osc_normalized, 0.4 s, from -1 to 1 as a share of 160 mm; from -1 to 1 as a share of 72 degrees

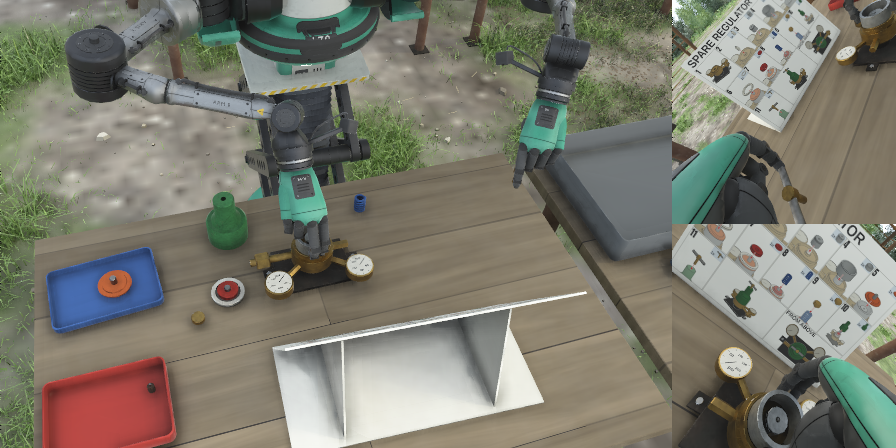R 528 -126 96, -1 0 -100, 100 -1 -1, 54, tips 15 11 124, 24 80 126, 6 80 125, -10 42 56, -22 42 51. L 504 288 142, -1 0 -100, -82 58 1, 43, tips 15 -8 125, 15 -85 125, 6 -45 63, -10 -43 56, -22 -42 51. Base. Camera 1217 -322 982, -61 21 -76, 29 96 4

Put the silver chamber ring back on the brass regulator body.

[-0.005, 0.002, -0.031, 0.000, 0.000, 0.000, 0.19, 0.000, 0.000, 0.000, 0.000, 0.000, 0.000, 0.000, 0.000, 0.000, 0.000, 0.000, 0.000, 0.000, 0.000, 0.000, 0.000, 0.000, 0.000, 0.000, 0.000, 0.000, 0.43, 0.000, 0.000, 0.000, 0.000, 0.000, 0.000, 0.000, 0.000, 0.000, 0.000, 0.000, 0.000, 0.000, 0.000, 0.000, 0.000, 0.000, 0.000]
